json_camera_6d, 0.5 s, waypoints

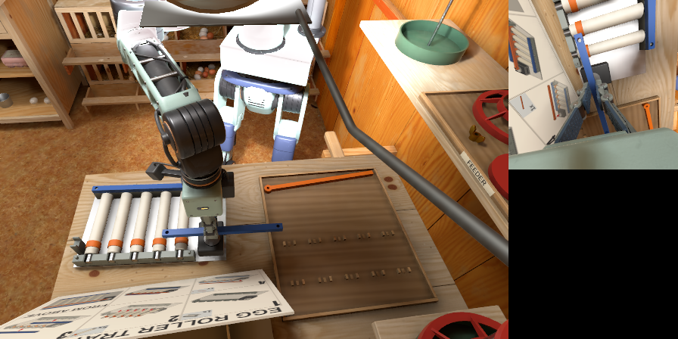R -89 119 627, -3 62 78, -8 -78 62, 13. Base. Camera 662, 4 -62 -78
{"arm": {"position": [-0.089, 0.119, 0.627], "rotation": [-0.997, 0.041, -0.070, -0.076, -0.782, 0.619], "gripper": 0.013}, "base": [0.000, 0.000, 0.000]}

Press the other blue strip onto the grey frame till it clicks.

{"arm": {"position": [-0.233, 0.140, 0.605], "rotation": [-0.997, 0.026, -0.069, -0.063, -0.783, 0.618], "gripper": 0.000}, "base": [0.000, 0.000, 0.000]}
